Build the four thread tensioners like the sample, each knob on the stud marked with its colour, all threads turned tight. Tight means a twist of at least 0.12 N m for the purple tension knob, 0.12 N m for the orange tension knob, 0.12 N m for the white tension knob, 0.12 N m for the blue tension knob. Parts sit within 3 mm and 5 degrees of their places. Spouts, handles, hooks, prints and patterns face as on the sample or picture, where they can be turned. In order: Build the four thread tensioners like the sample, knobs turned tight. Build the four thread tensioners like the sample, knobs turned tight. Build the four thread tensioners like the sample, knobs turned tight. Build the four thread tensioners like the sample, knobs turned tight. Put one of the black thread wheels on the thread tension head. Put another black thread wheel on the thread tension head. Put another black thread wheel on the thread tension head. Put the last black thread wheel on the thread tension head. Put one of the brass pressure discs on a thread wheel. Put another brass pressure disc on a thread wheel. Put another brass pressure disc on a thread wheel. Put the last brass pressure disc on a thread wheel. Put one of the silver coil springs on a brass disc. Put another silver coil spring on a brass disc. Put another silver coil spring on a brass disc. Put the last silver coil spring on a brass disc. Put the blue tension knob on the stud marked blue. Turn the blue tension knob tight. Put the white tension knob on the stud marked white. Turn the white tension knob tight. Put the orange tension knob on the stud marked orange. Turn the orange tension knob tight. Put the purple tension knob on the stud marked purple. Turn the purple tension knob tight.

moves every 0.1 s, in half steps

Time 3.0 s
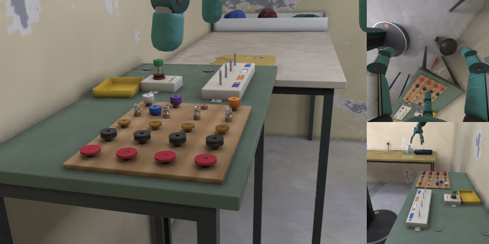C520 R511511328500600500403500525148t500416653i573542653m427542653e552433357

hold
R487504491497508506500t500506500i495497500m505497500
R468510476492520514500t500512500i490494500m510494500
R475514474493526510500t500511500i490494500m510494500
R501514487500524497500t500509500i491495500m509495500
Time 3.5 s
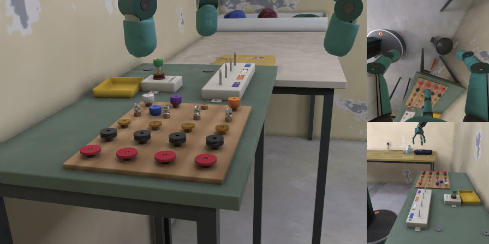C520 R507513324494600497408496538127t500428653i562536653m438536653e552435357

R517516496504520490500t500506500i491495500m509495500
R518520498502520491500t500505500i491495500m509495500
R513526495503524494500t500505500i491495500m509495500
R504530493500526497500t500507500i491495500m509495500
R501538490500528500500t500508500i490494500m510494500
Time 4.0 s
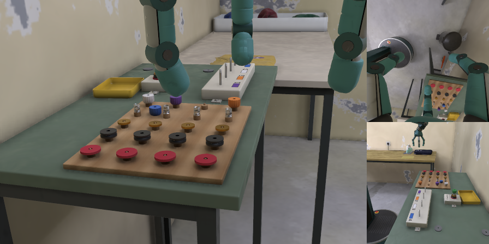C520 R511520323500600500418500557100t500438653i549528653m451528653e553439357

R500540492500528500500t500508500i490494500m510494500
R501542490500528500500t500508500i490494500m510494500
R501544493499528501500t500508500i490494500m510494500
R503546494500526500500t500508500i489494500m511494500
R503536497500520500500t500509500i489494500m511494500
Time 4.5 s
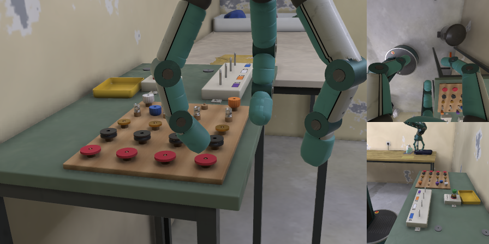C520 R511532321501600501435500576068t500450653i534519653m466519653e554445358

Rt500512500i489494500m511494500
R500502500t500512500i495497500m505497500
Rt500513499i496497499m504497499
Rt500506499
Rt500509497i485492494m515492494
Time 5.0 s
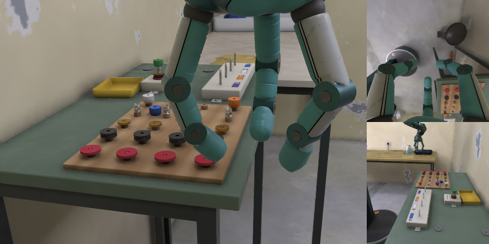C520 R511533321500600500436500577043t500467652i525514652m475514652e554446358

Rt500503500i499499500m501499500
Rt500503501
Rt500502502
R500504500500502500500t500509497i489494495m511494495
R497514500501506501500t500501500i501501501m499501501
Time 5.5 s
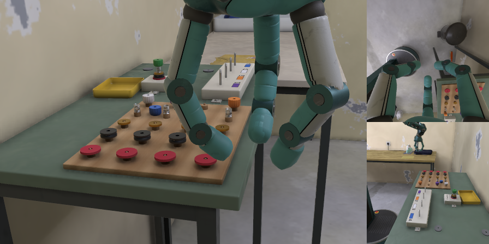C520 R511533321500600500437500578027t500475651i518510650m482510650e554446358

R496524502501512501500i503502501m497502501
R497532503501516501500
R499540504503520503500e520564508
R503546506504522501500e532578513
R507550507503526503500e534584513
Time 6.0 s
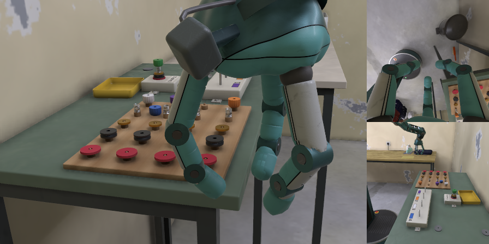C520 R511543322499600503451497587039t500472652i524514652m476514652e559459359

R510548507501528501500
R519548509500530503500
R523542510499530501500
R530538511497528500500
R530530511497528500500
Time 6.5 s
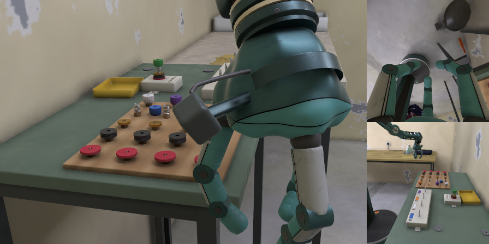C520 R516553324499600503474497596039t500472652i524514652m476514652e571480365

R533528511497526500500
R530520509497522500500
R529514507497516500500
R521510506497512500500
R513506504497508500500
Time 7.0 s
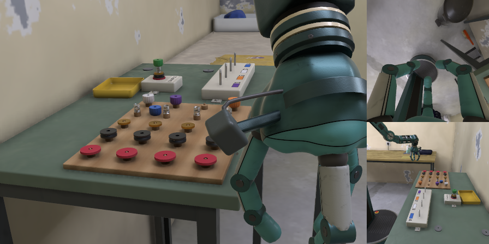C520 R524559326500600500493500600039t500472652i524514652m476514652e582492369

R506502503
hold
hold
hold
B500500495
B500500482
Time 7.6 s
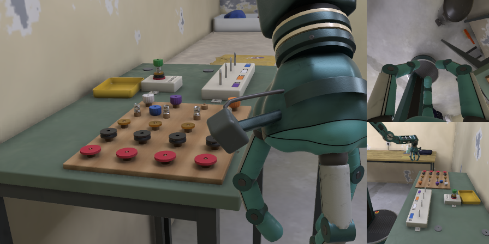C520 R524559327500600500494500600039t500472652i524514652m476514652e584493370

B500500464
R499500501500502500500 B500500448
R499500504 B500500437
B500500432
R500500503 B500500433
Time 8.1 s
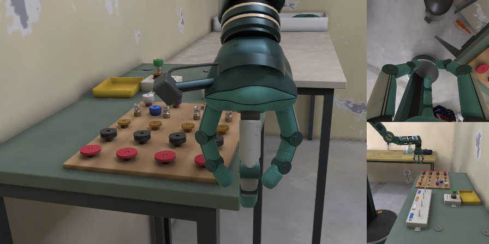C520 R515559355500600500516500599039t500472652i524514652m476514652e582493383

B500500439
B500500450
B500500466
R500500497 B500500484
R501500496 B505500497
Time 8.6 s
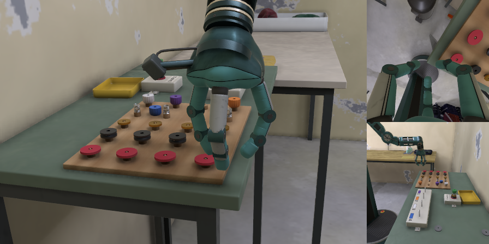C520 R512559373500600500529500596039t500472652i524514652m476514652e582493394

B515500502
B529500502
B541500501
B551500500
B559500500
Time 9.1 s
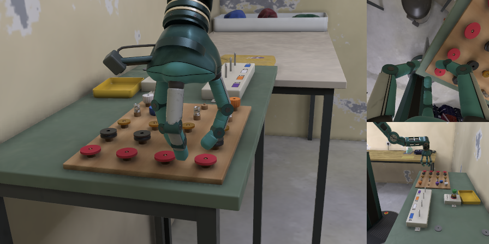C520 R496559384500600500529500596039t500472652i524514652m476514652e569493403

B564500500
B565500500
B563500500
B560500500
B553500500
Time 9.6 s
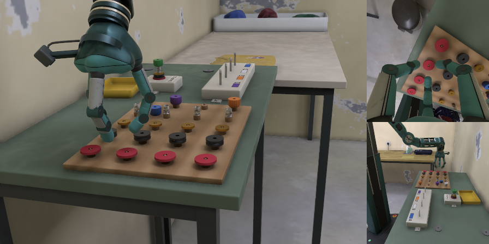C520 R468559403500600500529500596039t500472652i524514652m476514652e541493422

R501498499 B545500500
B533500500
B521500500
hold
hold
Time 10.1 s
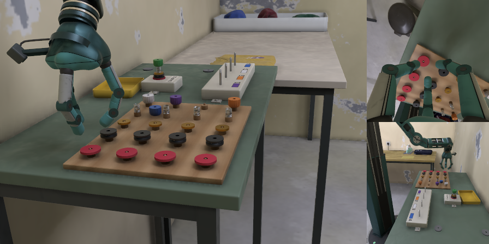C520 R457559410500600500529500596039t500472652i524514652m476514652e528493431

hold
hold
hold
hold
hold
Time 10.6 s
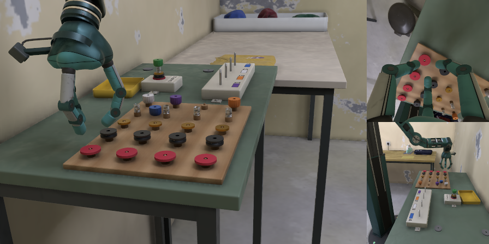C520 R458559409500600500529500596039t500472652i524514652m476514652e529493430

hold
hold
R502512489
R501524482
R499530486
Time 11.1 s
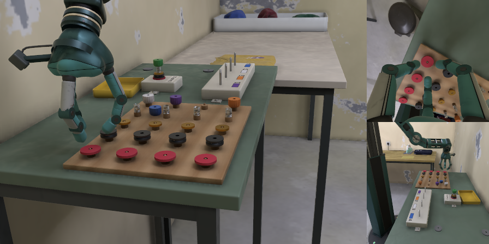C520 R458562407500600500529500596039t500472652i524514652m476514652e528492429

R498528496
R500532500
R500532500
R500526500
R500516500
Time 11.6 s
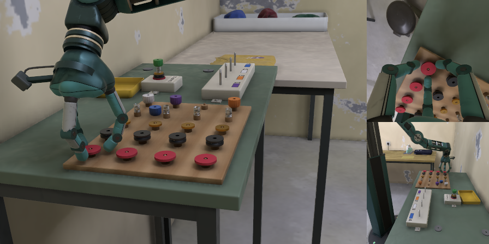C520 R458570407500600500529500596039t500472652i524514652m476514652e526490429

R500508500
hold
hold
Rt500503500i498499500m502499500
Rt500502500
hold
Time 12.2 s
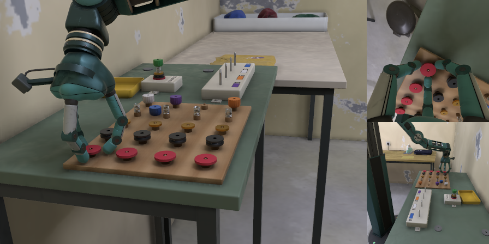C520 R458570407500600500529500596035t500474652i523513652m477513652e525490429

Ri500500501m500500501
Rt500502500i499499500m501499500
hold
Ri497498499m503498499
Rt500501499
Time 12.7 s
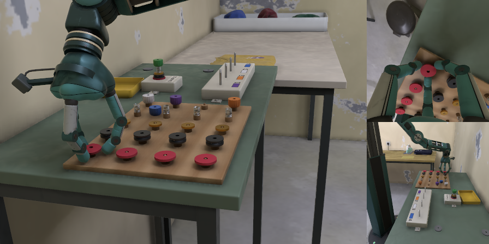C520 R458570407500600500529500596033t500476652i522512652m479512652e525490429

Rt500501499
hold
Rt500501500
R500498500
R500492500
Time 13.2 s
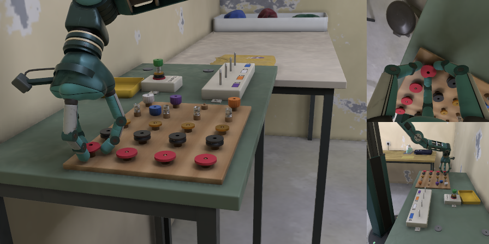C520 R458570407500600500529500596029t500477652i520512652m480512652e525490429

R500482503500502500500
R506466511500510500500
R518450525500518500500
R533444544500526500500
R544444562500532500500
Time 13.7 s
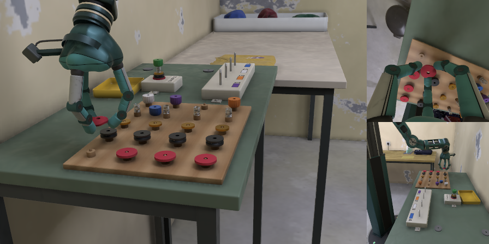C520 R463559413499600500543500590029t500477652i520512652m480512652e535497431

R553456578501532499500
R559470590500532497500
R563484594500534497500
R563496594500534500500
R563502594501534499500
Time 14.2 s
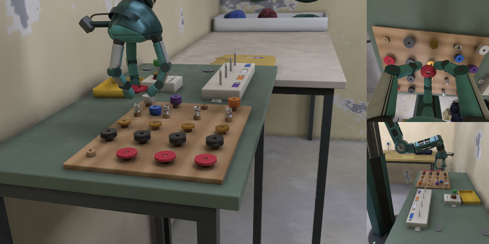C520 R479553437499600499568501573029t500477652i520512652m480512652e554505438

R562502592501532499500
R562500592501532499500
R563500594501532499500
R562500592501534499500
R562502592501534499500
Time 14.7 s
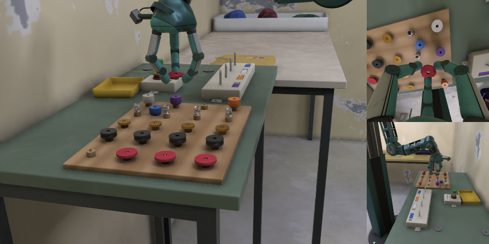C520 R496553461500600499587501549029t500477652i520512652m480512652e567508440

R563502591501532499500
R562500592503532500500
R562500592503532500500
R560500591501532499500
R556500584501532499500
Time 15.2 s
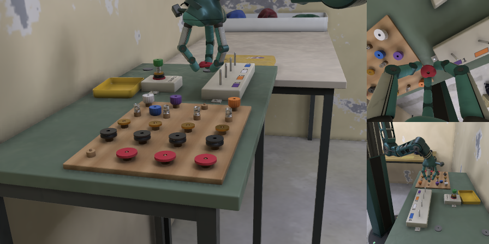C520 R513553485500600500598500522029t500477652i520512652m480512652e573509441

R548500574501532499500
R539500561501534499500
R530502547501532499500
R520510529501528499500
R511520515500524500500
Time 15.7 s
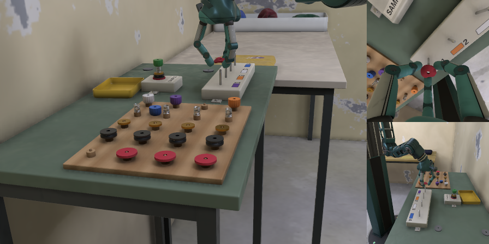C520 R521554498500600500600500494029t500477652i520512652m480512652e574509442

R505522507500514500500
R501516501
R500510500
hold
hold
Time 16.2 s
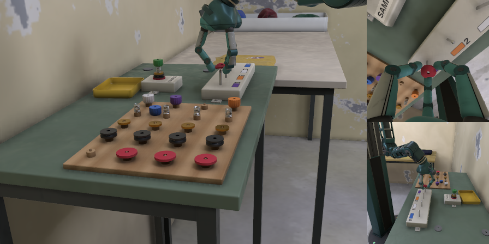C520 R522558498500600500599500490029t500477652i520512652m480512652e575509441

hold
R496504499
R493508499
hold
R497504500
R500506500
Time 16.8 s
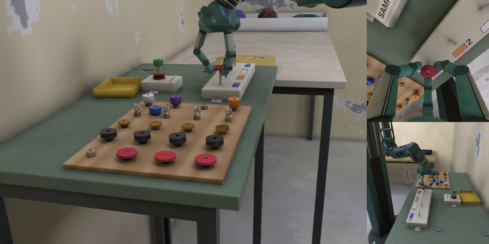C520 R521559498500600500599500490029t500477652i520512652m480512652e574509442

R500508500
hold
R500502500
hold
hold
R500504500
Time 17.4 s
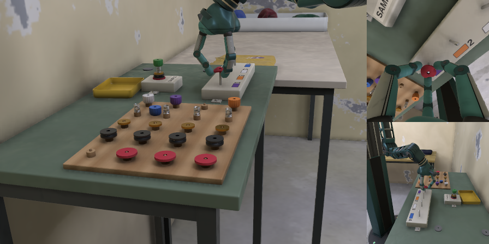C520 R521560498500600500599500490029t500477652i520512652m480512652e574509442

R501508499501500501500
R501510499
R501512499
R500516500
R500518500
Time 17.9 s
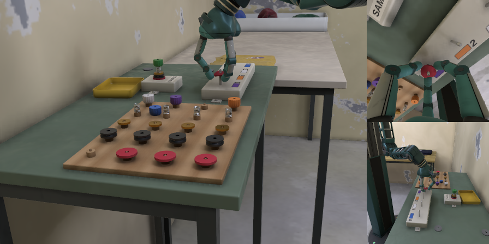C520 R521563498499600500599501490029t500477652i520512652m480512652e575509441

R500516500
R500512500
R500506500t500499500i501500500m499500500
R500502500t500496500i503502500m497502500
Rt500494501i505503501m495503501
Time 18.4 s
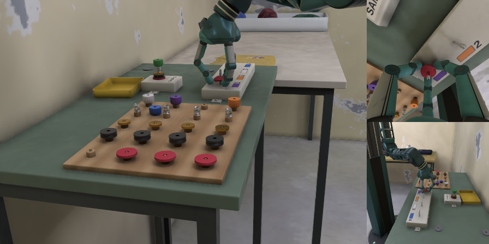C520 R521566498499600500599501490032t500476652i521512652m479512652e575509441

hold
hold
Rt500499500
Rm499501500
hold
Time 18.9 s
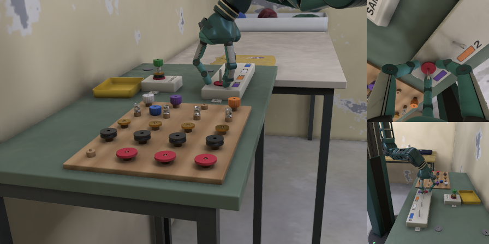C520 R521566498499600500599501490041t500471653i525514653m475514653e575509441

hold
hold
hold
R500486500t500501500m501500500
R499468499
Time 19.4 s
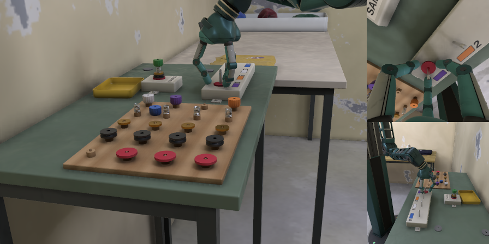C520 R521565498499600500599501490041t500471653i525514653m475515653e575509441

R494448489500492500500
R489436474500480500500
R478442453500472500500
R469458436499468499500
R460478420499468499500
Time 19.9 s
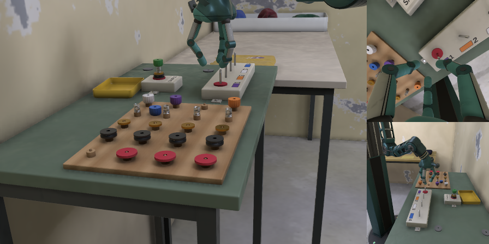C520 R516551489500600501600500508040t500472653i525514653m475514653e574509440

R457492408500468500500
R454500403500466500500
R454502403500466500500
R455502404497468500500
R455500404497468500500
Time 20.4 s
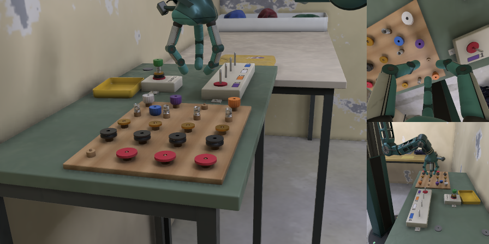C520 R504550464500600501593499537040t500472653i525514653m475514653e575509436

R452500404499466501500
R452500404499466501500
R452500404497466500500
R452500404497468500500
R454500403499468501500
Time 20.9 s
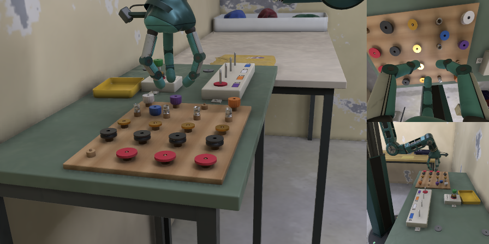C520 R492550439500600501577499564040t500472653i525514653m475514653e568509436

R454500403499466501500
R454498406499466501500
R454500406499468501500
R458510413497468500500
R463524422497466500500
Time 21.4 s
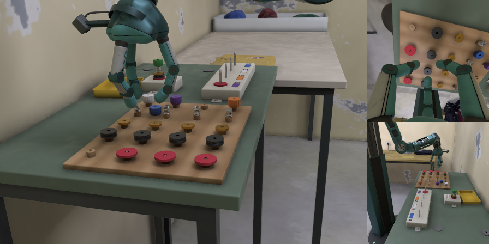C520 R479551414500600501554499584040t500472653i525514653m475514653e554505432

R469538439499466501500
R477546454499468501500
R486542471499472501500
R494530483499476501500
R497516494500486500500
